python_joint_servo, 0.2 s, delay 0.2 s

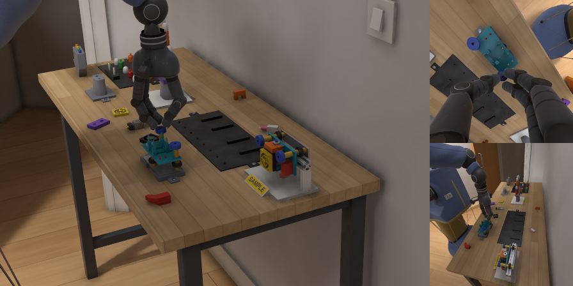R joints 139 31 -121 122 -66 33 28, 619 -125 105, 0 0 -100, -85 53 0, 4, tips 0 -14 177, 15 14 179, -15 12 178. Torso joints 405. Base. Camera 449 -1667 759, 17 89 -42, 98 -21 -5
arm.servo_j([2.433, 0.541, -2.117, 2.121, -1.146, 0.578, 0.486])
arm.gripper.move(0.004)
arm.move_thumb(0.000, -0.014, 0.177)
arm.move_index(0.015, 0.014, 0.179)
arm.move_middle(-0.015, 0.012, 0.178)
torso.move(0.405)
base.move(0.000, 0.000, 0.000)

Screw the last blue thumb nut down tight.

arm.servo_j([2.468, 0.521, -2.165, 2.125, -1.090, 0.586, -0.283])
arm.move_index(0.015, 0.013, 0.178)
